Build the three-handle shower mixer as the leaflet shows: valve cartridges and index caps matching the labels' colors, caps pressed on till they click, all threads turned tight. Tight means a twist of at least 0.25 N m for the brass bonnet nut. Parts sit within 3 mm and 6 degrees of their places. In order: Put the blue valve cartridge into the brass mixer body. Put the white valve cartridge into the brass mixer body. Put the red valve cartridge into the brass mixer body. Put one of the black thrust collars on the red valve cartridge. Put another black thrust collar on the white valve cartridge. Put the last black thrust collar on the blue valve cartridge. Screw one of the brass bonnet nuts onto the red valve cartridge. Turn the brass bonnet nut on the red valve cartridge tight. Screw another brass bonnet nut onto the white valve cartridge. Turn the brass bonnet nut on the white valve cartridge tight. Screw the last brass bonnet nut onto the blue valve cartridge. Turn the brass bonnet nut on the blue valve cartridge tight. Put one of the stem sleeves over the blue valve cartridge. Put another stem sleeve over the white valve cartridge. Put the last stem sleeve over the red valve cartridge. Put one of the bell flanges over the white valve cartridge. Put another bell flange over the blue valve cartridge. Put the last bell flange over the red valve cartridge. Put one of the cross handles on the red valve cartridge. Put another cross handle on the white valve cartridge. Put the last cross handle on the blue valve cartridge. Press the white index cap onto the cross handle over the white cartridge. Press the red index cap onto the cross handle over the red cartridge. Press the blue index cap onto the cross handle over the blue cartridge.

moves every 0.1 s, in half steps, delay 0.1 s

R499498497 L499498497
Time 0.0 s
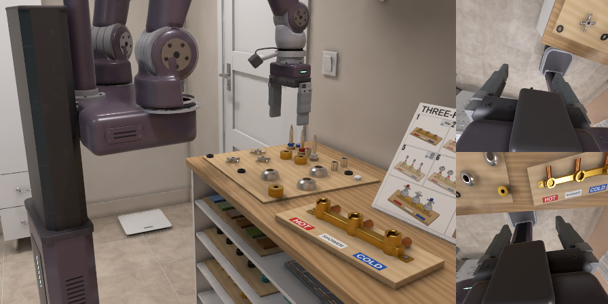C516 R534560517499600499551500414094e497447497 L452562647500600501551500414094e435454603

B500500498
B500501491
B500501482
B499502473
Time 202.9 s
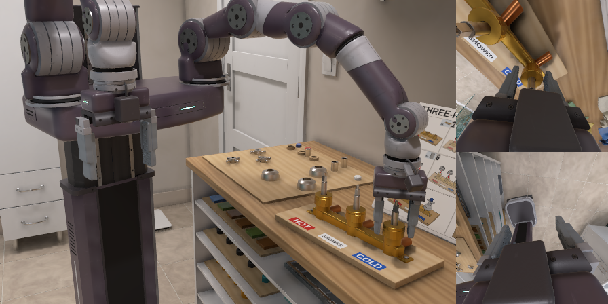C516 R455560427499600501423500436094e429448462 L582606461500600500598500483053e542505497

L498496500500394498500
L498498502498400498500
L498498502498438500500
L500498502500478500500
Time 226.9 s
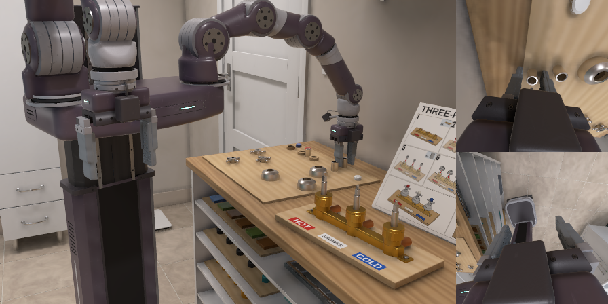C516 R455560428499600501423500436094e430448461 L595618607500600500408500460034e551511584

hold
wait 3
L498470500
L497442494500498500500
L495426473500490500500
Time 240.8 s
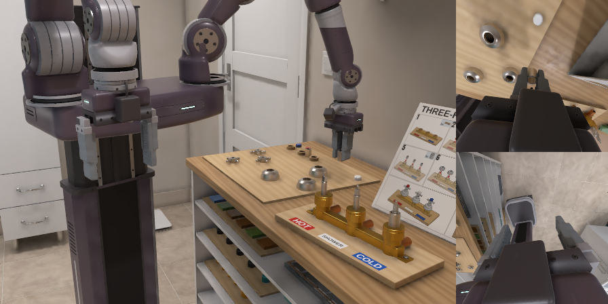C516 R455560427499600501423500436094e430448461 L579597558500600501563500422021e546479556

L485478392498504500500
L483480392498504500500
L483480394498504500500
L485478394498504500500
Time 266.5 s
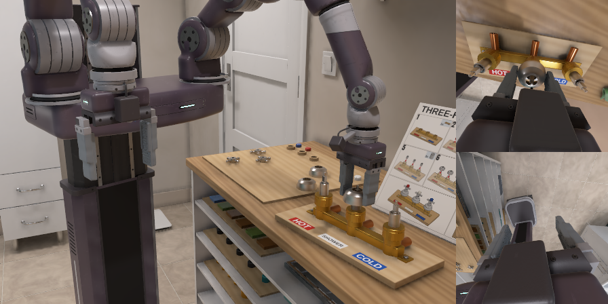C516 R455560427499600501423500436094e429448462 L569598483500600500550500414058e539481506

L498536500
L498526502
L498518502
hold
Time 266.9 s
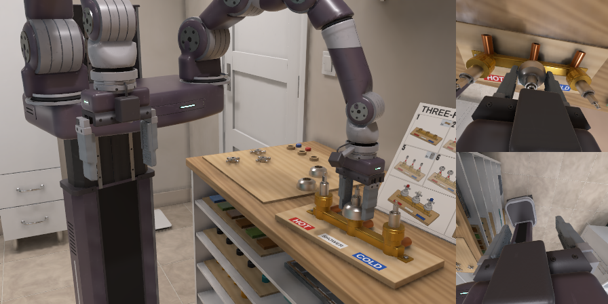C516 R455560427499600501423500436094e429448462 L569605483500600500550500414058e541488505

hold
hold
L498500502500500500516
hold
hold
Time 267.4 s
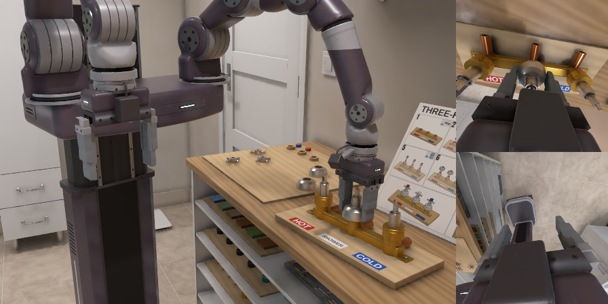C516 R455560427499600501423500436094e429448462 L569606483500600500550500414058e541489505

hold
hold
hold
L498472502
L498444502
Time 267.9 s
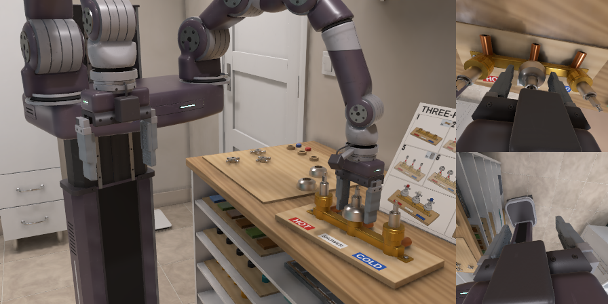C516 R455560427499600501423500436094e429448462 L569606483500600500550500414074e541489505

L498416500
L497404506
L499418534
L499442566
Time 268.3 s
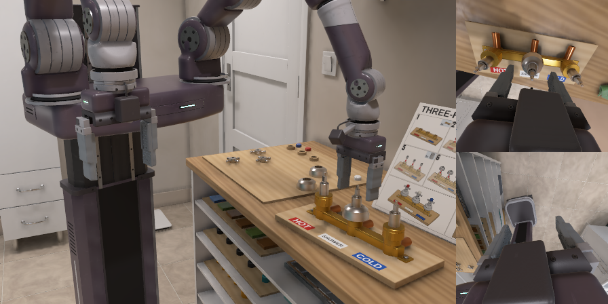C516 R455560427499600501423500436094e429448462 L569591483500600500550500414074e537476508

L499474590
L500498604
L499510610
L499512610502498500500
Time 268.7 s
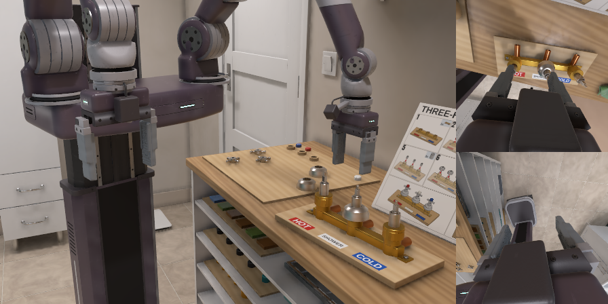C516 R455560427499600501423500436094e429448462 L569584501500600499550499414074e536468519

L497512610
L495514608
L497518608
L497520608
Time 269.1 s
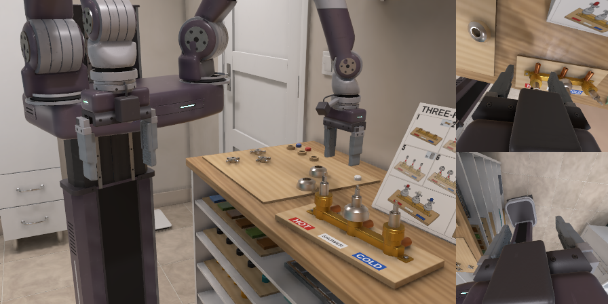C516 R455560427499600501423500436094e429448462 L569587524500600499551500414074e540467532

L497522608502498500500
L497526606
L497532606
L498534604
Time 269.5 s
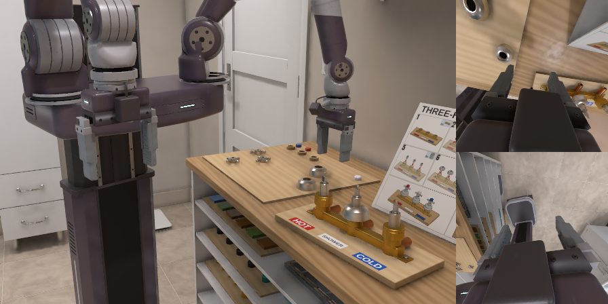C516 R455560427499600501423500436094e430448461 L569592546500600499552500414074e543470547

L498534602
L498534604500498498500
L498530596
L497528590
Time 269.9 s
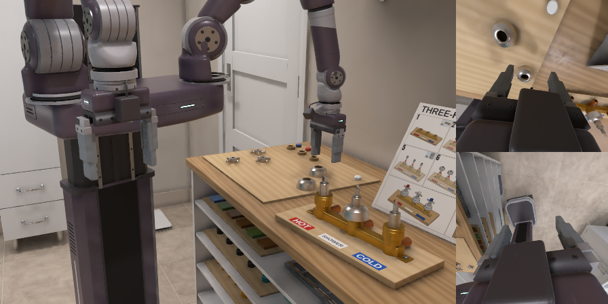C516 R455560427499600501423500436094e430448462 L569600568500600499552499415074e546477563

L496524576
L498520562
L498514544
L497510530
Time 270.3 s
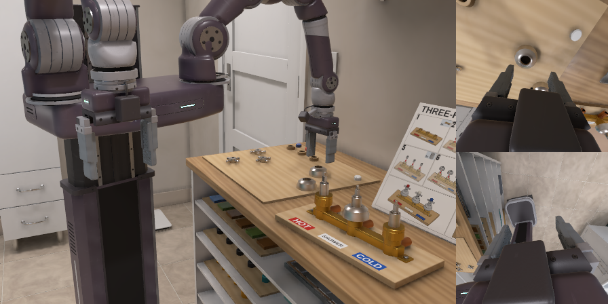C516 R455560428499600501423500436094e430448462 L569606584500600499552499415074e545484575

L498502516
L497500506502500500500
hold
hold
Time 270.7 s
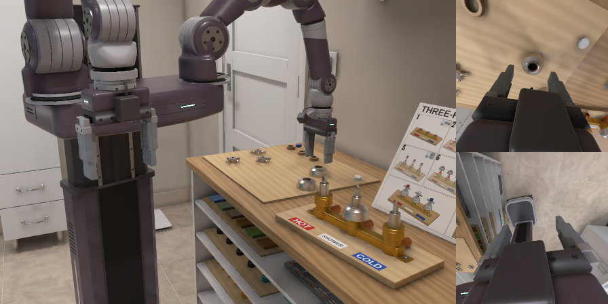C516 R455560428499600501423500436094e430448462 L569607589500600500552500415074e545485578

hold
hold
L500518498
L502538498
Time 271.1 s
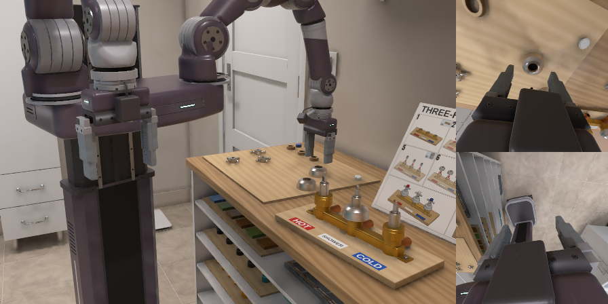C516 R455560428499600501423500436094e430448462 L569608589500600500553500415074e545485578

L502544498
L500538500
L498528500
L496520500
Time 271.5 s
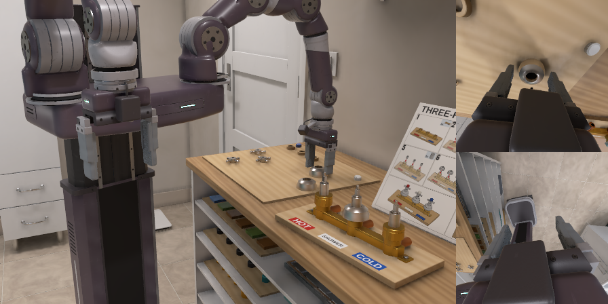C516 R455560428499600501423500436094e430448462 L570617589500600500552500415074e548493578

hold
hold
L498498500
L498500500500500500460
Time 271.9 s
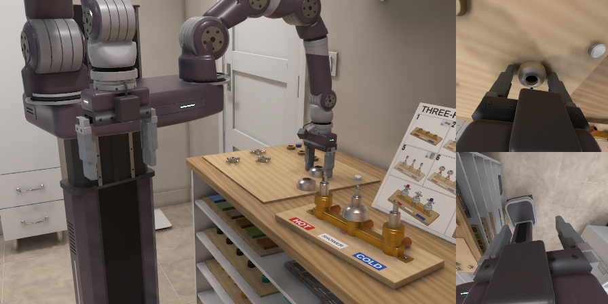C516 R455560427499600501423500436094e430448462 L570619588500600500553500415074e548496579

L498498500500500500460
L498498500500500500460
L498498500500500500490
L498498500500500500490
L498498500500500500490
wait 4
L498472500
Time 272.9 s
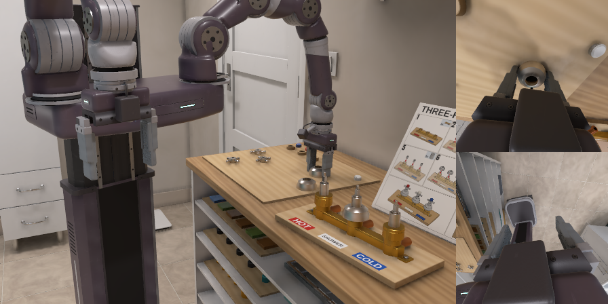C516 R455560428499600501423500436094e430448462 L570619588500600500552500415057e548496579

L498444496
L500426476500498500500
L503424450
L506440424500496500500
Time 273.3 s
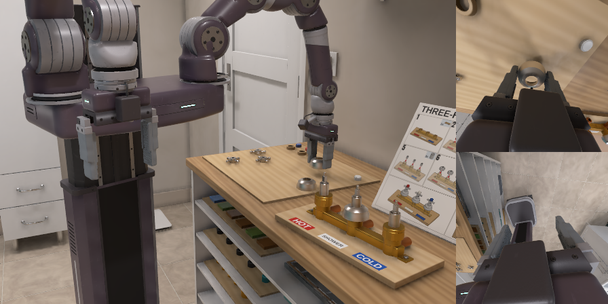C516 R455560428499600500423500436094e430448461 L570610586500600500553500415057e546487576

L510462404
L510474397498496500500
L511474393498496500500
L509472394498496500500
